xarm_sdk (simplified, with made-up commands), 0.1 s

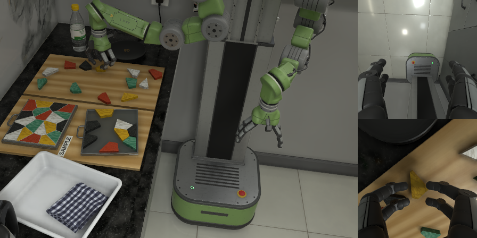R 46 -583 33, 0 0 -100, 56 83 0, 32, tips 18 -24 130, 18 24 130, -18 24 130, -18 -24 131. L 380 77 26, 0 0 -100, 0 -100 0, 126, tips 18 74 147, 18 -74 147, -18 -74 147, -18 74 147. Base. Camera 1406 -172 978, -75 -3 -66, -10 99 7
right.set_servo_cartesian([45.5, -583.3, 32.7, -180.0, 0.2, 145.8])
right.set_gripper_position(214)
right.move_thumb(18.4, -23.8, 130.5)
right.move_index(18.4, 23.9, 130.4)
right.move_middle(-18.4, 23.8, 130.3)
right.move_ring(-18.4, -23.7, 130.6)
left.set_servo_cartesian([380.2, 76.6, 26.2, -179.9, 0.1, 0.0])
left.set_gripper_position(850)
left.move_thumb(18.4, 74.0, 146.6)
left.move_index(18.4, -74.1, 146.5)
left.move_middle(-18.4, -74.1, 146.5)
left.move_ring(-18.4, 74.1, 146.5)
base.move(0.0, 0.0, 0.0)

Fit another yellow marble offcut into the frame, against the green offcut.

right.set_servo_cartesian([45.4, -582.9, 23.2, -179.9, 0.2, 145.8])
right.set_gripper_position(217)
right.move_thumb(18.4, -24.0, 130.6)
right.move_index(18.4, 24.2, 130.5)
right.move_middle(-18.4, 24.1, 130.4)
right.move_ring(-18.4, -23.9, 130.7)
left.set_servo_cartesian([380.2, 76.4, 26.2, -180.0, 0.0, 0.0])
base.move(0.0, -0.2, 0.0)
